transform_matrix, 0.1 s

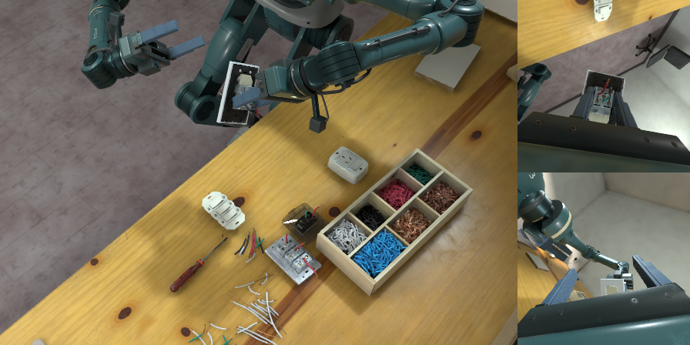R 395 148 1025, -64 63 44, 60 6 80, 100. L 418 337 991, 39 -66 -65, 77 -16 62, 36. Camera 946 862 1835, -41 -39 -82, -68 73 0
right matrix: -0.476 0.603 -0.640 0.395 -0.772 0.062 0.633 0.148 0.421 0.795 0.436 1.025; gripper: 0.100
left matrix: 0.512 0.768 0.385 0.418 0.738 -0.163 -0.655 0.337 -0.440 0.619 -0.650 0.991; gripper: 0.036

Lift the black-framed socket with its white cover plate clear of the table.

right matrix: -0.451 0.646 -0.616 0.395 -0.808 -0.002 0.590 0.149 0.380 0.763 0.523 1.025
left matrix: 0.577 0.729 0.369 0.400 0.631 -0.110 -0.768 0.290 -0.519 0.676 -0.523 1.012; gripper: 0.000
